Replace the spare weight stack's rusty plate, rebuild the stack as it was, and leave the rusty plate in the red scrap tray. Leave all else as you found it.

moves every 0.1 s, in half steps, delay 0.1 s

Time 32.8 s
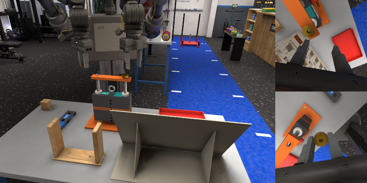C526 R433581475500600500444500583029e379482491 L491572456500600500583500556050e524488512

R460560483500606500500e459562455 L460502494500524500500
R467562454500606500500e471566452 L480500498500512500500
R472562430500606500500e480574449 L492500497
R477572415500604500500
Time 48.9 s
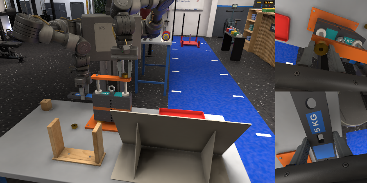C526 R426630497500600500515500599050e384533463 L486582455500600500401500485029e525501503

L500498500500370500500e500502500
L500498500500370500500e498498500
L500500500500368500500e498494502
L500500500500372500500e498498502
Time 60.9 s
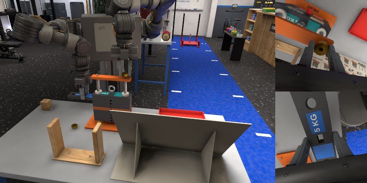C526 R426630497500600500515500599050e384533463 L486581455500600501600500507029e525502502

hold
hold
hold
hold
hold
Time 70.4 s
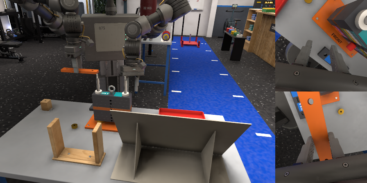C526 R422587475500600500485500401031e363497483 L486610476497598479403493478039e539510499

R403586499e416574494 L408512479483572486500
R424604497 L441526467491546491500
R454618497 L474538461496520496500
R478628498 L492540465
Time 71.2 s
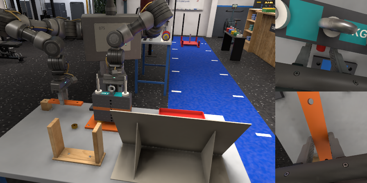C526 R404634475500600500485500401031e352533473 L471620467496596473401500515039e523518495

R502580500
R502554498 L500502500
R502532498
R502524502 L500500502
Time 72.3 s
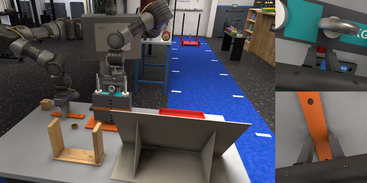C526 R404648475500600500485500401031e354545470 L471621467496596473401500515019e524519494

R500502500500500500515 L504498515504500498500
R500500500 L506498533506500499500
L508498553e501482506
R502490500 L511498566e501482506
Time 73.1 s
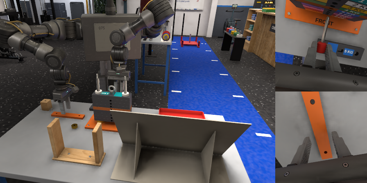C526 R405635474500600500485500401046e353535472 L477620486497597476401501515019e528515496

R548372487e531400510 L618512521504500500500
R568380484e546406505 L629514501506500499500
R587396478 L626516470508500499500
R600410473 L613518442508500499500
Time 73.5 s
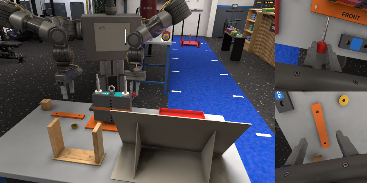C526 R417611471500600499485499401070e361517473 L502623487497598480401500515019e552517500

R612426468 L594518414506500499500
R618440467 L576518398506500499500e543522513
R623446466 L559516384506500499500e508520497
R620450467 L550516381504500498500e484524484
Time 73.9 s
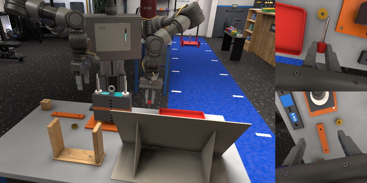C526 R441597465500600500485500401070e383508472 L518627467497599485401499515019e563522503

R622452468 L544522380504500498500e477546475
R622464468 L541532384504500498500e469562470
R604510472 L532556413e467572470
R575558478 L520576444500500498500e473584475
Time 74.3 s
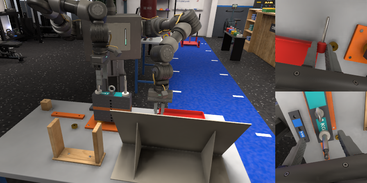C526 R464592459500600500485500401070e406505473 L527634446498599489401499515019e558533498

R540580488 L505574474e484572484
R511572495 L497554492e495548493
R498552500 L494534499
R496532502 L496524504
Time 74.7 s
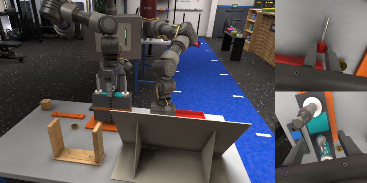C526 R470606457500600500485500401070e413515470 L528646442498599489401500515019e556544496

R498516502 L498514502
R500510500500500500460
R500504500500500500460 L500502500
R500504500500500500460
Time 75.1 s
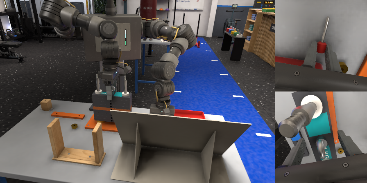C526 R470608457500600500485500401070e413516469 L528647442498599489401500515019e555546496

R498502500500500500460
R500500500500500500460
R500500500500500500490
R500500500500500500490
R500500500500500500490
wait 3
R500496500 L500500500500500500515
R500490500
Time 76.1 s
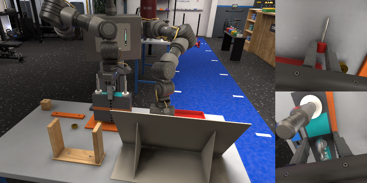C526 R470608457500600500485500401050e413517469 L528647442498599489401500515019e556546496

R500484500 L500498500
R500480500 L500492502
R500476502e499478506 L500460504500496500500
R500476504 L497424508502490500536
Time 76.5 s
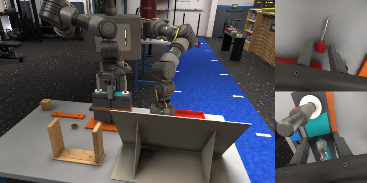C526 R469607457500600500485500401050e413515470 L528645442498599489401500515034e556544496

R500468504 L494392513502472502500
R500470504 L492378521504454504500
R500474500 L489376527505432507500
R500478502 L486378535509414507500
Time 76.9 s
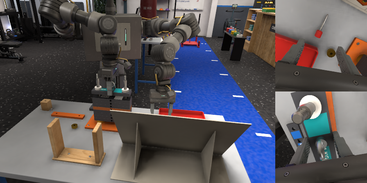C526 R469603457500600500485500401050e412512471 L527622445499600490401497485070e560530500

R500478502 L484382538509404507500e500428520
R500478502 L481380540509400505500e487408525
R500478502 L481382542508402503500e479398530
R500478502 L483384540508402503500e474398535
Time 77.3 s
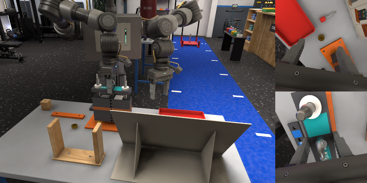C526 R469600457500600500485500401050e412510471 L523598453499600495432496426070e559513505

R500478504 L486400537508414503500e474416533
R500478504 L488416531508428501500e474430531
R500478502 L491438523506448501500e479450522
R500480500 L494458515504466500500
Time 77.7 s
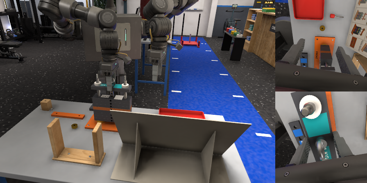C526 R469597457500600500485500401050e412509472 L521581458500600499477499403070e554498511

L497480508502482500500
hold
R500492502
hold
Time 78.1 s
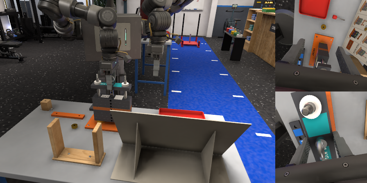C526 R469596457500600500485500401050e412508472 L521579459500600500485500401070e554497512

hold
L500498504
hold
R500490504
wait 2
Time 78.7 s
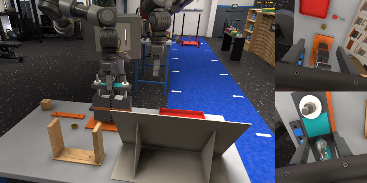C526 R469596457500600500485500401050e412508473 L521579459500600500485500401070e554497512

R500492504
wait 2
R500480502
R500470502
R500462502
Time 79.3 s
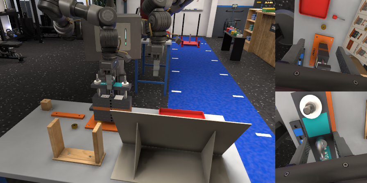C526 R469595457500600500485500401050e412508473 L521579459500600500485500401070e554497512

R500462504
R500462502
R500462502
R500456502e502466520
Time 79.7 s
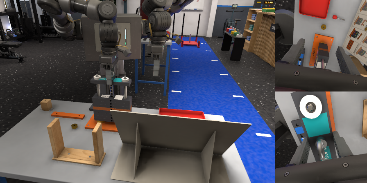C526 R469589457500600500485500401050e411504474 L521579459500600500485500401070e554497512

R500446502e503452530
R500434504e502450532
R500426504e503454530
R500420504e502456532
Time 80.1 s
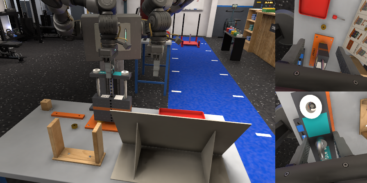C526 R469579457500600500485500401050e412495480 L521579459500600500485500401070e554497512

R496418500e503448543
R479412494e492440549
R453416485e473444543 L494498501
R422446477e443466520 L458498501
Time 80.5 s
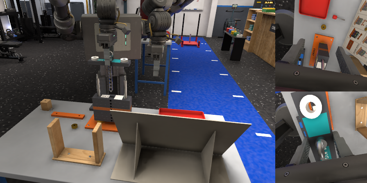C526 R468565457500600500485500401050e411487486 L521579459500600500485500401070e554497512

R396484472e419486501 L416498498
R381508481e400498495 L380500494e414492478
R378512496e391500500 L362502492e394490480
R381512519e388500509 L357504498
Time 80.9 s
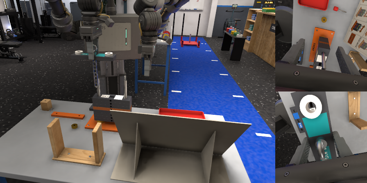C526 R447561451500600500485500401050e391484488 L504579458500600500485500401070e538496507

R388510534e387500517 L363510503
R393508540e391504524 L381540503
R393508540e392508528 L400572499
R391512536e394512532 L434604497
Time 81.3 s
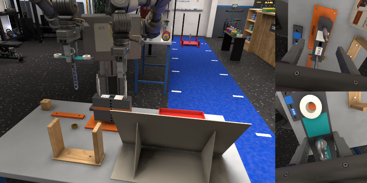C526 R424565457500600499485499401050e368485491 L477584458500600500485500401070e518502502

R392512532e399516537 L464614498e482582462
R400510533e409518538 L488604501
R414506532e421518537 L500580504
R439500525e444514530 L504550504
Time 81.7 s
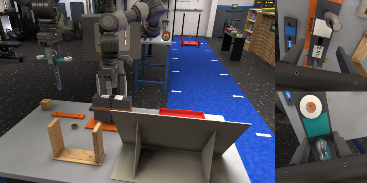C526 R402569463500600500485500401050e349489498 L470605456500600501485501401070e515516495

R458498519e463510522 L504532504
R481494510e483504512 L502516502
Re497498506 L504506500500500500460
R502492500 L504502500500500500460
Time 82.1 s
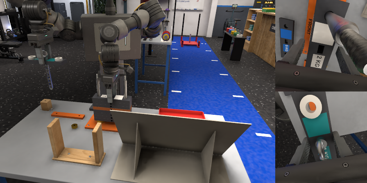C526 R394570466500600500485500401050e343491501 L470612457500600500485500401070e516520494

L504500502500500500460
L502500502498500500460
L500500502498500500460
L500500500500500500490
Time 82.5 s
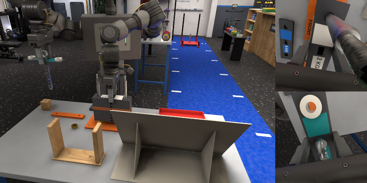C526 R395570466500600500485500401050e343491501 L471612457500600500485500401050e516520494

R502492500 L500500500500500500490
L500500500498500500490
hold
hold
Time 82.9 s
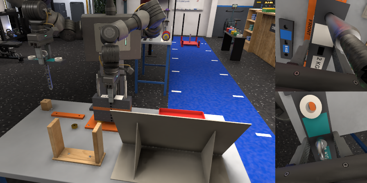C526 R395570466500600500485500401050e343491501 L471612457500600500485500401050e516520494

hold
hold
hold
R502492500
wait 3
L500490500
L500476500
L500444502
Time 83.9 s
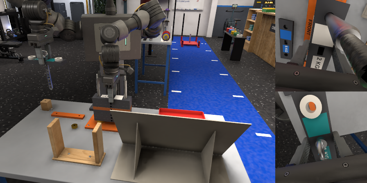C526 R395570465500600500485500401050e344491501 L471611457501600500485500401050e516519494

L500410502
L500384502
L502364502
L500362502
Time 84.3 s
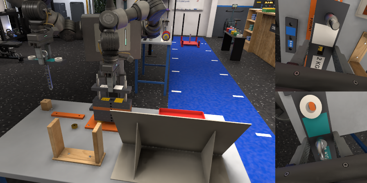C526 R395570466500600500485500401050e344491501 L471592457500600500485500401050e515507499

L503372506e485424543
L524400523e515426544
L551434544e556436539
L574486561e596466523
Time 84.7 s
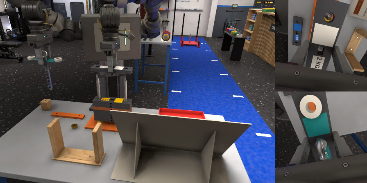C526 R394571465500600500485500401050e344491501 L475573460501600500485500401050e518494507

L583526568e612494511
L585554568e610516502
L577566563e599528499
L566574556e583536495
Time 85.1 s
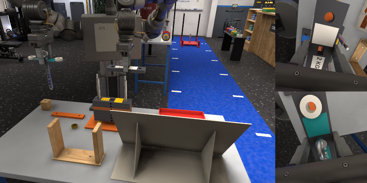C526 R395570466500600500485500401050e344491501 L491583473500600499485499401050e540496508

L558584553e572550488
L549590546
L544598539
L533606528
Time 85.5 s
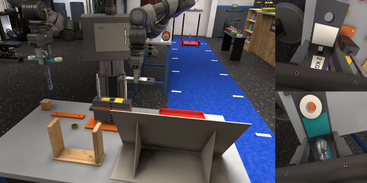C526 R395570466500600500485500401050e344491501 L501603482500600499485500401050e553508505

L522608521
L510610515
L505610509e495586471
L502608504e491584475
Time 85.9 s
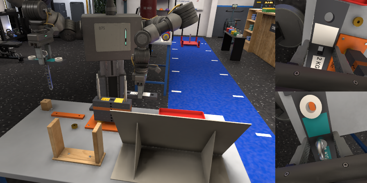C526 R395570466500600500485500401050e344491501 L504627484500600500485500401050e555526499

L502602504e486582478
L500580502e488566485
L500552502e495544493
Re502500504 L500530502e496528496
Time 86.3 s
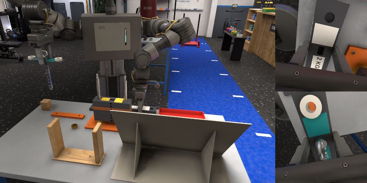C526 R395570465500600500485500401050e344491501 L505645484501600500485500401050e553540495

L500520504e498514498
hold
L502500504
hold
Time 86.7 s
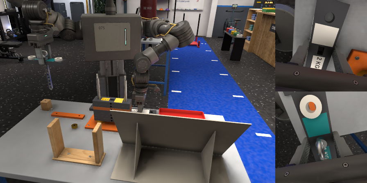C526 R395570466500600500485500401050e344491501 L504648484500600500485500401050e552542495

hold
L502504502500500500515
hold
L500502502
L500492500
L500460500
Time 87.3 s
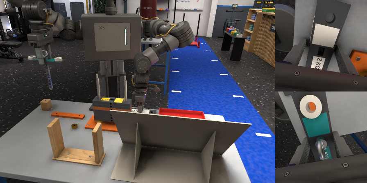C526 R395570466500600500485500401050e344491501 L504648485500600500485500401065e552542495

L502424502
L502392504
L498376504500500500505e509398525
L488370499
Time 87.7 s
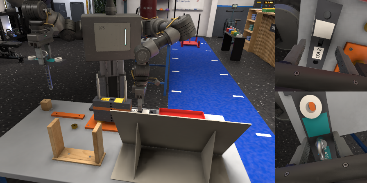C526 R395570466500600500485500401050e344491501 L504632484500600500485500401065e554527498

L470374495
L441392487
L418410479
L403422465e410452496
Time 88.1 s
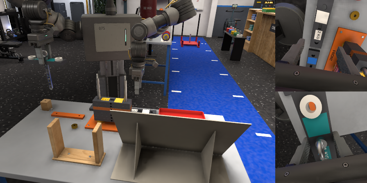C526 R395570466500600500485500401050e344491501 L496609482500600500485500401070e547511501

L403428451e401456499
L415432432e401464501
R502492502 L431440418
L444476411
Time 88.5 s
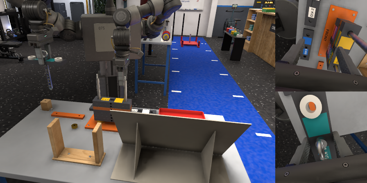C526 R395570466500600500485500401050e344491501 L478594471501600500485500401070e527504501

L457522419
L474572447
L493598477
L502594496
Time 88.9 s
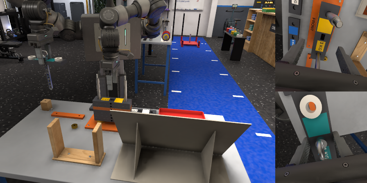C526 R395570466500600500485500401050e344491501 L470601457501600501485501401070e515514496

L506572503
L504546504
L502530504
L500516502
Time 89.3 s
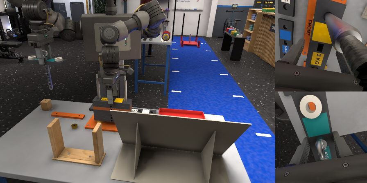C526 R395570466500600500485500401050e344491501 L471614457500600500485500401070e516522494

L500506502500500500460
L502502502500500500460
L504502502500500500460
L502500502500500500460
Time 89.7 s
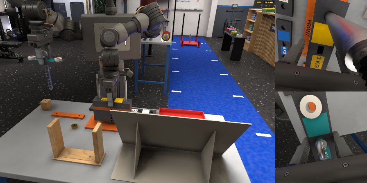C526 R395570466500600500485500401050e344491501 L470616457500600500485500401055e515523493

L502498500498500502460
L502498500500500502490
L502498500500500500490e498494502
L502498500500500500490e496490504
